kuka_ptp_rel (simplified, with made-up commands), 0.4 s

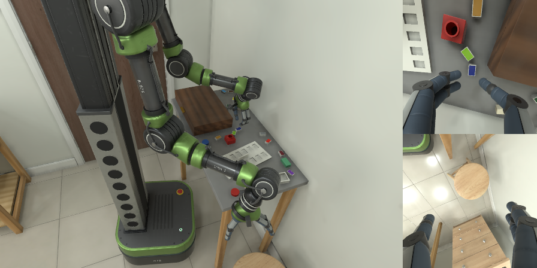R joints 31 3 85 -22 -108 -31, 399 -466 888, 20 -16 -97, 98 2 20, 126, tips 0 -75 146, 12 74 147, -12 74 147. L joints -17 11 72 -28 -107 -50, 488 139 874, 4 -5 -100, -42 90 -6, 32, tips 0 25 146, 12 -24 146, -12 -23 146. Torso joints 795. Base. Camera 192 -831 1700, 7 73 -68, 100 -8 2

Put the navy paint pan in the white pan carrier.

R: PTP_REL {A1 0.05, A2 -0.09, A3 0.13, A4 0.00, A5 0.00, A6 -0.05}
L: PTP_REL {A1 -0.04, A2 0.61, A3 -2.61, A4 0.29, A5 1.56, A6 1.06}
